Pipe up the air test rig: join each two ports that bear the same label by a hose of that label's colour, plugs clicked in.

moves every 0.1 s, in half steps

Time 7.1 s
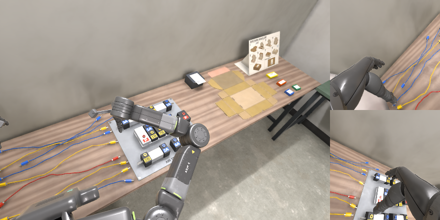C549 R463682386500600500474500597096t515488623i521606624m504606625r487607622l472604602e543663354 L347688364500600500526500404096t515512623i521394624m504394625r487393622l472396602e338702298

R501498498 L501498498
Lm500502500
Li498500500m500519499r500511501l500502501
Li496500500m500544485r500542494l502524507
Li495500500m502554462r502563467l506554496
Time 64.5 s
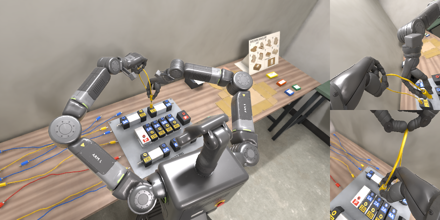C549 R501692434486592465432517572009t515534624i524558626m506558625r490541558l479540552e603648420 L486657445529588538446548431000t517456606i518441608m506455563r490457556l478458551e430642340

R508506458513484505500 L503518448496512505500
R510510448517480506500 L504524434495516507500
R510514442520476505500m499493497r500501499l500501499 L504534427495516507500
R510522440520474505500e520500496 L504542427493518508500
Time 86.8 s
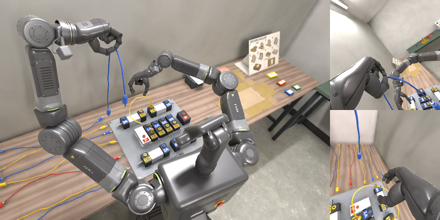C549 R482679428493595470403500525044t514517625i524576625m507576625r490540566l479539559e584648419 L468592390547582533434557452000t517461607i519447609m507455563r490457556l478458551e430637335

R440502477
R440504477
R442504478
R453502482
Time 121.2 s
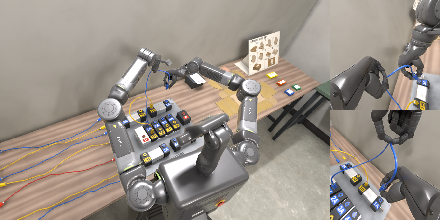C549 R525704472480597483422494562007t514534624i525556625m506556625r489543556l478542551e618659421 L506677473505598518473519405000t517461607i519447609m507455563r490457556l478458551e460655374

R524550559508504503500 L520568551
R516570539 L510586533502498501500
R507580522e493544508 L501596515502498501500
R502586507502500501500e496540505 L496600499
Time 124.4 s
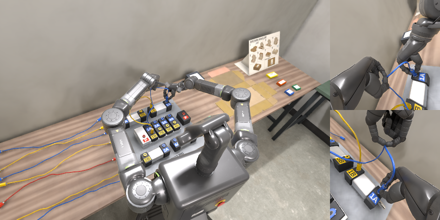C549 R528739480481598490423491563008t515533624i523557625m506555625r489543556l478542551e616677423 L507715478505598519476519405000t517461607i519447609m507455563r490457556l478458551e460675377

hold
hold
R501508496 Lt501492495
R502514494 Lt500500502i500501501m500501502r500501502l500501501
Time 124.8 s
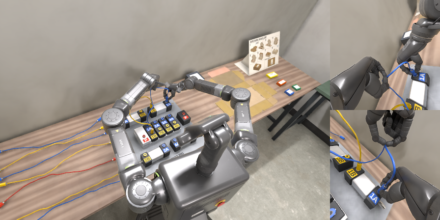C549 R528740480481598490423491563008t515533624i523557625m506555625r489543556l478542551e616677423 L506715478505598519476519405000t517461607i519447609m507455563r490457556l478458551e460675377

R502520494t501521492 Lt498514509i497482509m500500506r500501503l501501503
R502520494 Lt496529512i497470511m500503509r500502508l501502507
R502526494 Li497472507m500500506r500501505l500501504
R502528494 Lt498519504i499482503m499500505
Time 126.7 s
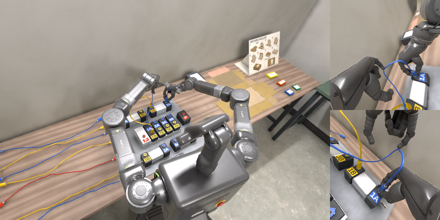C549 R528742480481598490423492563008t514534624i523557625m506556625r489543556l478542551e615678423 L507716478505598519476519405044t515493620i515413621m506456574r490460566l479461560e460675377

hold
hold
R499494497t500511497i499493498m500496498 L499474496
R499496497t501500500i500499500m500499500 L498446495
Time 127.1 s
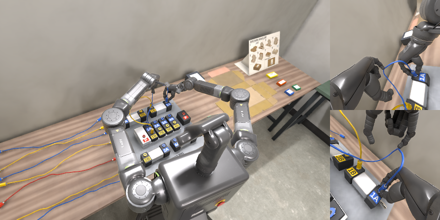C549 R528742480482598490423492563008t514533624i523557626m506556625r489543556l478542551e615678423 L506714478505598519476519405044t515493620i515413621m506456574r490460566l479461560e460674377

Rt500499500i500501500m500501500 L498414495
Rt500499500i500502500m500502500 L494396492
Rt500499500i500502500m500503500 L485390482e497442490
R499494497t500498500i500503500m500503500e498494499 L471394473
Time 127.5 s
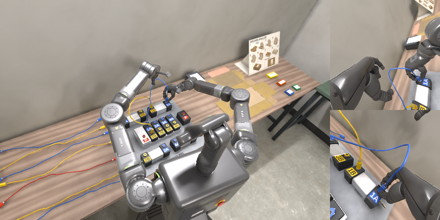C549 R528742480481598490423492563013t514531624i523560626m506558625r489543556l478542551e616678423 L505694477505598519476519405044t515493620i515413621m506456574r490460566l479461560e460664376

R505480504t500492500i500508500m500510500r500498504l501498502 L454408456498498499500
R511464510t500494500r500499504l500499503 L442426442496494499500
R519448513t501497500r500498507l501498506 L433452426496490501500
R526436509l500500504 L431474417494488500500
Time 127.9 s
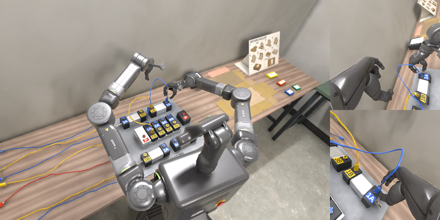C549 R530735483481598490423492563027t514525624i523567626m506567625r490541560l478540554e617675423 L494679465504598517480518404044t515493620i515413621m506456574r490460566l479461560e449656368

R537426490r500501503l500500502 L429490412494486500500
R545418469m501501500r500500502l500500502e554456479 L430496410494484500500e427494435
R549414458r500500502e560452472 L430500408492484499500e433492430
R547412457r500499502e555458470 L430500410492486499500e440494428
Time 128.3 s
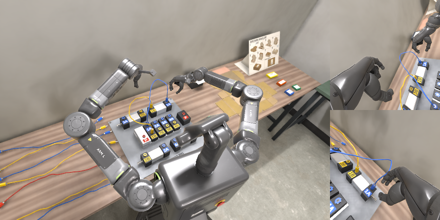C549 R539719478481598490423491563028t515525624i523568626m506569625r490541565l478540558e627667419 L480677447503599514490514401044t515493620i515413621m506456574r490460566l479461560e433655353

R539406467l501500501e541462474 L427500411492486499500
R529400478 L426502413492486499500
R518394489 L427508411492486499500
R508394494l500499501 L429516412491486501500
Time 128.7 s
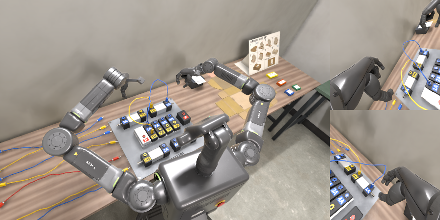C549 R546699474481598490423491563028t515525624i523568626m507569625r490540566l479540559e634659414 L465678428502600509501509400044t515493620i515413621m506456574r490460566l479461560e422656336

R491398489498496499500 L432524415491486501500
R474404476496490499500e470458502 L433536418494488500500
R449430457494484498500e462462506 L435548418494490500500
R429456442494482500500e458474511 L438556423494490500500
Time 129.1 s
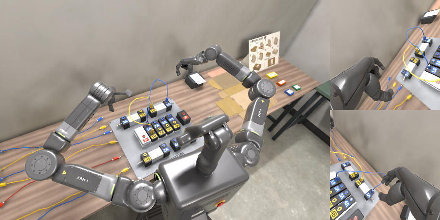C549 R541680469483598487419493558028t515525624i523568626m507569625r490540566l478539560e629652415 L452686410501600505510505401044t515493620i515413621m506456574r490460566l479461560e415662318

R417482435494480500500e456482512 L443564427494490500500
R417494435494480500500 L447570433496492501500
R417498435494480500500 L449570434496494501500
R417498433494478500500 L449572434496492501500
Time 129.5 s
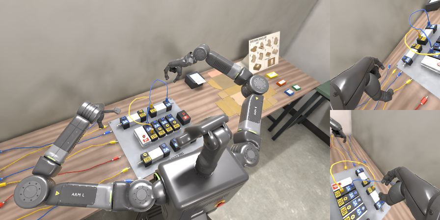C549 R524677455485597480411496546028t515525624i523568626m507569625r490540566l478539560e619649417 L440700395501600501516501401044t515493620i515413621m506456574r490460566l479461560e412670300

R417500433492478499500e440494513 L449572434496492499500
R419500436492480499500e437490510 L449570434498492499500
R422498439494482500500e436490507 L447572433497492501500
R430498444496482501500 L449570434496494501500
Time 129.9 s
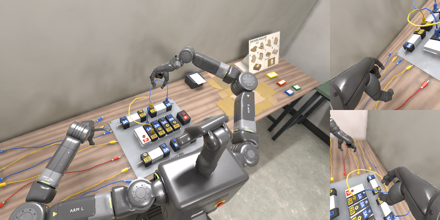C549 R506678441490596473405499532028t515525624i523568626m507569625r490540566l478539560e606647419 L429716381502600500522499402044t515493620i515413621m506456574r490460566l479461560e414676281

R449498457496486501500 L450572432496494501500
R469498472496492501500 L451568434497492501500
R488498487 L454566437496492501500
R498498495 L458560443496494501500
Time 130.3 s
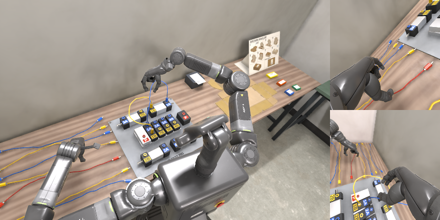C549 R498678434492595470403500525028t515525624i523568626m507569625r490540566l478539560e598647420 L418732366502600497527496404044t515493620i515413621m506456574r490460566l479461560e420677266

L466546457497494501500
L477532469e512506472
L491514484
L497502497
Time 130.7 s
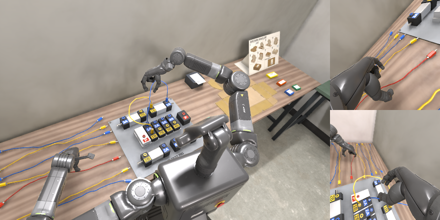C549 R498678434492595470403500526028t515525624i523568626m507569625r490540566l478539560e598647420 L413739359502600496529495404044t515493620i515413621m506456574r490460566l479461560e423678261

hold
hold
hold
hold
R504498499 L504496499
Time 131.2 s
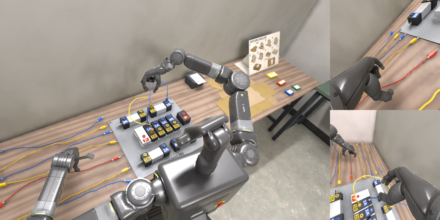C549 R498678434492595470403500526028t515525624i523568626m507569625r490540566l478539560e598647420 L412739359501600496529495405044t515493620i515413621m506456574r490460566l479461560e422678261

R506500502 L506496500
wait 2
L502498501
R503498499
Rt500495500i500505499m500504500 L502502501t500497495i500505492
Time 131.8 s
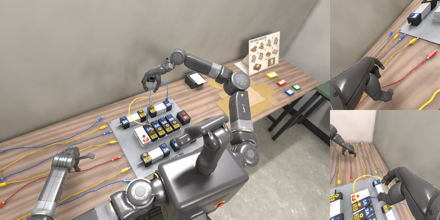C549 R499678434492595470403500526028t515525624i523568626m507569625r490540566l478539560e599648420 L413739360501600496529495405044t515493620i515413621m506456574r490460566l479461560e422678261

Rt500491500i500509499m500508500 L503508499t501489486i501511486
L503518499t501488488i501511489
L502528501500502500500t501490492i501510495
L502538501t501492498i501509499
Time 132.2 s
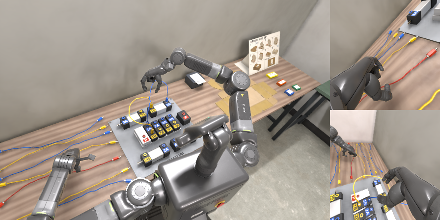C549 R499678434492595470403500526044t515517624i523576625m507576625r490540566l478539560e599648420 L413743360502600495529495404025t516481607i516426608m506456574r490460566l479461560e422678262

L502546501500504500500t502490499i501506499
L503550499500504500500t501492500i501505500
L503552499500504500500t499502500i500501500
L503550499t499503499i500505499m500500499r500500498l500499499
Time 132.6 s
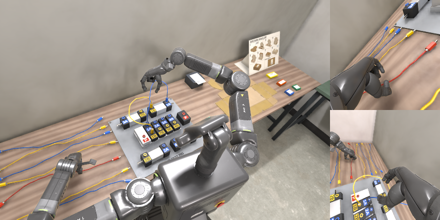C549 R499678434492595470403500526045t515517624i523577625m507577625r490540566l478539560e599648420 L413754360502600495526495404013t517472607i517433608m506456574r490460566l479461560e420678265

L500544500500502500500t500502500i500502500m500500501r499500500l500499500
L500536500t501497500i500502500m500500501r500500501
L503530499t501496500r500500501
L503524499t500498499i500503499m500500499
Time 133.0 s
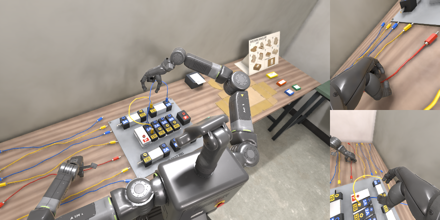C549 R499678434492595470403500526045t515517624i523577625m507577625r490540566l478539560e599648420 L413763359502600495525495403012t517473606i518435608m506456575r490460566l478460560e419678268

L503518499t500499500i500501500m499500500
L503514499i500501500
L502510501t500499500i500499500
L502506501t500499500i500499500
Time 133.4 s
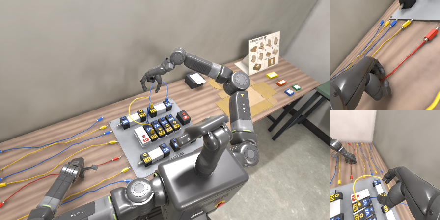C549 R499678434492595470403500526045t515517624i523577625m507577625r490540566l478539560e599648420 L413766360502600495525495403010t517471606i518436607m506457574r490460566l478460560e418679270

Lm501500500
L503500499
Li499498501
hold
Lt500495500i500503501
hold
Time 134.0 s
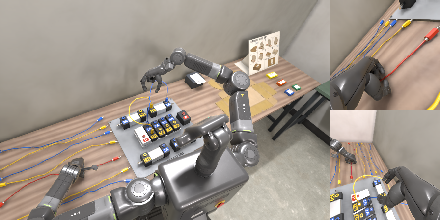C549 R499678434492595470403500526045t515517624i523577625m507577625r490540566l478539560e599648420 L413767360502600495525495403008t517470606i518437607m507457574r490460566l478460560e418679270

Li500504501
Lt500498500i500504501
Li500504501
Lt500498500i500505500
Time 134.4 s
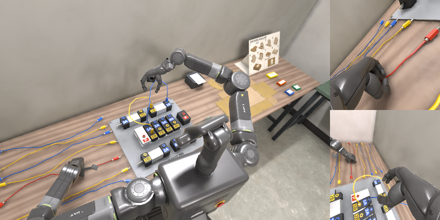C549 R499678434492595470403500526045t515517624i523577625m507577625r490540566l478539560e599648420 L413766360502600496525495403001t517465606i518441608m507457574r490460566l478460560e418679270

Lt500498500i500505500
Lt500497500i500505500
Li500504500
Lt500497500i500504500
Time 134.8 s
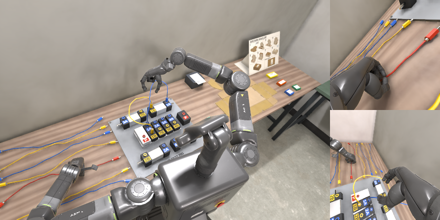C549 R499678434492595470403500526045t515517624i523577625m507577625r490540566l478539560e599648420 L413767360502600495525495403000t517462607i519447608m507457574r490460566l478460560e418679270

Lt500496500i500504500
hold
Lt500499499i500501500
Lt501495497i501505497m500500499r500500499l501500499
Lt501492495i501507495m500500497r500500497l501500497
Lt501490495i502508495
Lm500500497r500500497l501500497
Lm500500497r500500497
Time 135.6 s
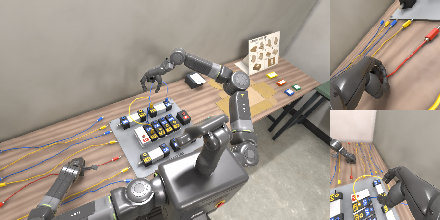C549 R499678434492595470403500526045t515517624i523577625m507577625r490540566l478539560e599648420 L413767360502600495525495403000t519462607i522448608m507457571r490460563l479460557e418679270

L503490499m500500497r500500497l500500498
L504468499m500500497r500500497l500500498
L504436501m500500497r500500497l500500498
L503406499m500500497r500499497l500499498
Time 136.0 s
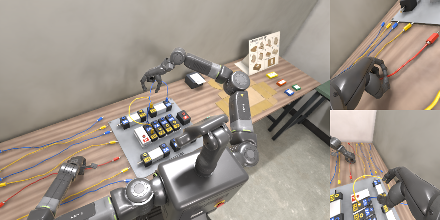C549 R498678434492595470403500526045t515517624i523577625m507577625r490540566l478539560e599648420 L413760360502600495526495403000t520461607i523448608m507456567r490460559l479460554e419678267

L504388499500502500500m500500497l500499498e516502461
L508382501503506499500l500499498
L511384504505508498500m500499498r500499499
L515386505505510498500l500499499
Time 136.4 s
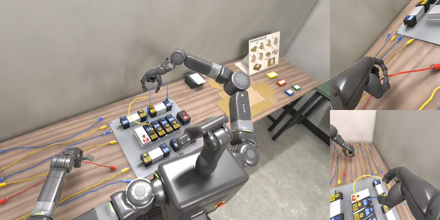C549 R499678434492595470403500526045t515517624i523577625m507577625r490540566l478539560e599648420 L414737360502600497522497403000t520461607i523448608m507456564r490459557l478459552e423678260

L520388509508514496500m500499499r500499499
L527390514510518495500r499499499
L531392515515522494500r499499499
L535392516517526493500r500499499
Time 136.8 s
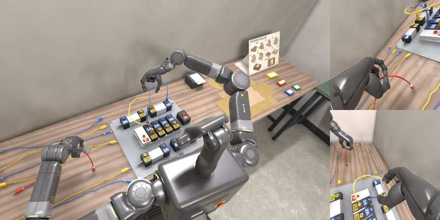C549 R499678434492595470403500526045t515517624i523577625m507577625r490540566l478539560e599648420 L419714363505600505510504401000t520461607i523448608m507455563r490458556l478458551e423678260

L538394518518526491500e488506517
L540398518518528491500e487504525
L540402518518528491500
L536408517517526493500
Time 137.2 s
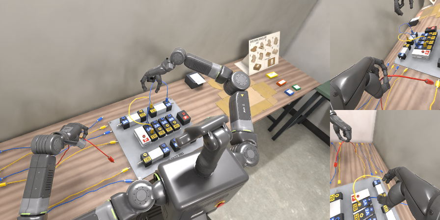C549 R499678434492595470403500526045t515517624i523577625m507577625r490540566l478539560e599648420 L427692367512598516490517402000t520461607i523448608m507455563r490457556l478458551e421678264

L535416516515524494500
L533422516515520494500
L530430512513518494500
L526438511510516495500
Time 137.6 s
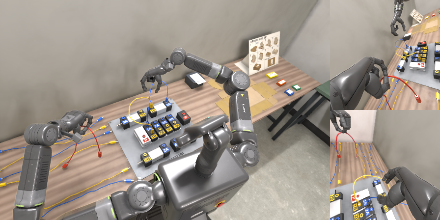C549 R499678434492595470403500526045t515517624i523577625m507577625r490540566l478539560e599648420 L433676371519595524476528407000t520461607i523448608m507455563r490457556l478458551e418676271

L524444510510514497500
L522448510508512496500
L524446510508512496500
L526436511510514497500
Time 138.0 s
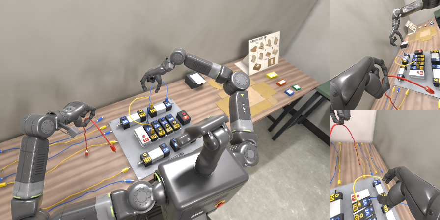C549 R499678434492595470403500526045t515517624i523577625m507577625r490540566l478539560e599648420 L438664373524593528468534412000t520461607i523448608m507455563r490457556l478458551e415673277

L531426513512516496500
L536410517513518494500
L541400521513518494500e494460561
L543398521512520496500e497454563
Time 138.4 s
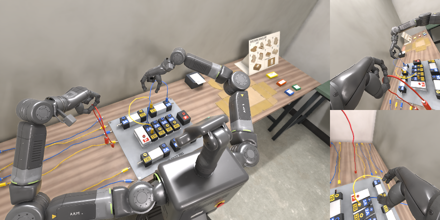C549 R499678434492595470403500526045t515517624i523577625m507577625r490540566l478539560e599648420 L445647377531590532459543420000t520461607i523448608m507455563r490457556l478458551e413667288

L544396520515520494500
L544396520515520494500
R495496496 L542396519515520494500
R478500490 L542400519515520494500
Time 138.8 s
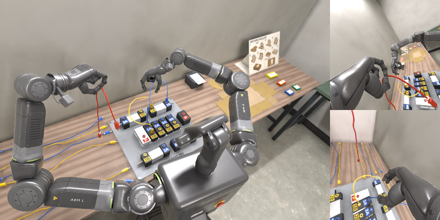C549 R498678434492595470403500526045t515517624i523577625m507577625r490540566l478539560e598648420 L454625382539585536449552431000t520461607i523448608m507455563r490457556l478458551e414657303

R461502484 L540404518512518496500e521448562
R448502480 L536410517512518496500e524450553
R441504475 L535418514512516496500
R439504475e441492492 L531428513510514495500
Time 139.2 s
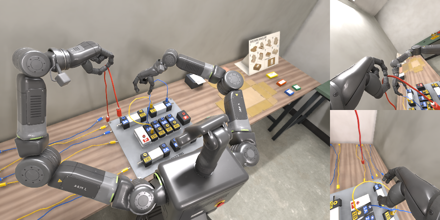C549 R487679430492595470403500526045t515517624i523577625m507577625r490540566l478539560e589647419 L461606386546580537443559444000t520461607i523448608m507455563r490457556l478458551e419646315

R438504476e440494490 L530436512508512496500
R438502476502500501500e439496487 L526442509508510496500
R438504476e439504487 L523450508507510498500
R438502476e438504485 L519458507507508498500
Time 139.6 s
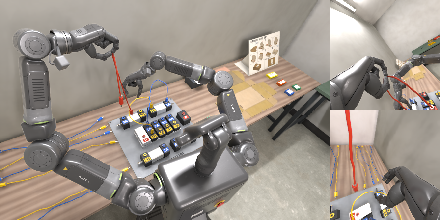C549 R474680425493595470403500525045t515517624i523577625m507577625r490540566l478539560e576646417 L466594389551577537440564452000t520461607i523448608m507455563r490457556l478458551e424638323

R448504480e444502485 L515468505505506498500
R460502482 L513476505503504499500
R475500487 L510482501503502499500
L511490500
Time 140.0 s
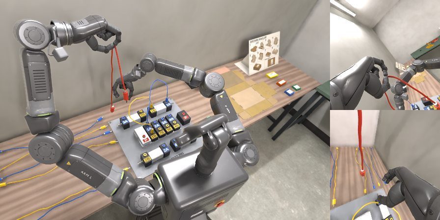C549 R464681421493595470403500525045t515517624i523577625m507577625r490540566l478539560e567647414 L468589390554576538439565456000t520461607i523448608m507455563r490457556l478458551e428635327

hold
R504496499
hold
hold
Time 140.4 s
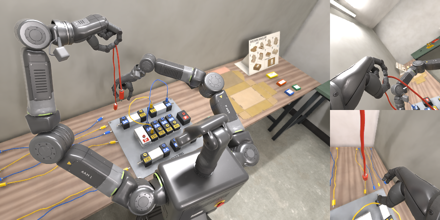C549 R464681422492595470403500525045t515517624i523577625m507577625r490540566l478539560e567647414 L468588390554575538439566456000t520461607i523448608m507455563r490457556l478458551e428635327

hold
L503498497
L503498497
hold
